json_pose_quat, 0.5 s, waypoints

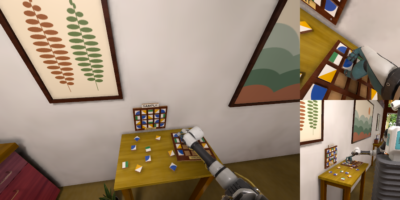R 438 -518 31, 0 0 -100, 91 -41 0, 34, tips 15 22 124, 24 71 125, 6 71 125, -10 43 56, -22 42 51. Base. Camera 72 -44 730, 77 -37 -51, -43 -90 0
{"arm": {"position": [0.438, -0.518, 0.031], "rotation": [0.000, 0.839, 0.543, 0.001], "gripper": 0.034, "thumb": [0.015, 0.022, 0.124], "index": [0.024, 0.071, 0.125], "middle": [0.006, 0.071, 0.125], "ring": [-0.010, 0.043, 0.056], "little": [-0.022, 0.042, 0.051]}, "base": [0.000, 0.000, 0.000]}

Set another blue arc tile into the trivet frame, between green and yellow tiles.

{"arm": {"position": [0.438, -0.518, 0.032], "rotation": [0.000, 0.840, 0.543, 0.000], "gripper": 0.040, "thumb": [0.015, 0.019, 0.124], "index": [0.024, 0.074, 0.125], "middle": [0.006, 0.074, 0.125], "ring": [-0.010, 0.044, 0.056]}}
